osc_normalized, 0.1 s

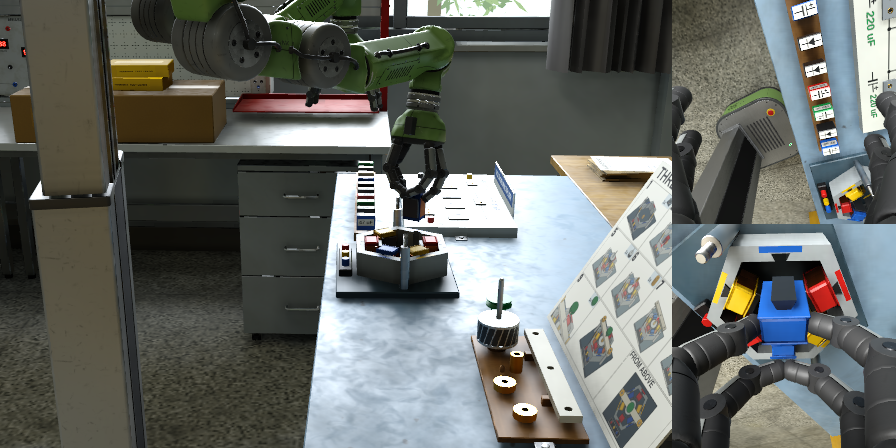R 444 60 144, -16 -20 -97, 77 -64 1, 27, tips 18 -21 146, 18 22 146, -18 5 140, -18 -5 140. L 390 441 241, 0 0 -100, 88 -48 0, 126, tips 18 74 147, 18 -74 147, -18 -74 147, -18 74 147. Base. Camera 66 -1301 574, 16 93 -33, 98 -17 0

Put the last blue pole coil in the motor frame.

[0.002, -0.002, -0.045, 0.007, 0.005, 0.000, 0.80, 0.000, 0.000, 0.000, 0.000, 0.000, 0.000, 0.000, 0.000, 0.000, 0.000, 0.000, 0.000, 0.000, 0.000, 0.000, 0.000, 0.000, 0.000, -1.00, 0.000, 0.000, 0.000, 0.000, 0.000, 0.000, 0.000, 0.000, 0.000, 0.000, 0.000, 0.000, 0.000, 0.000, 0.000]
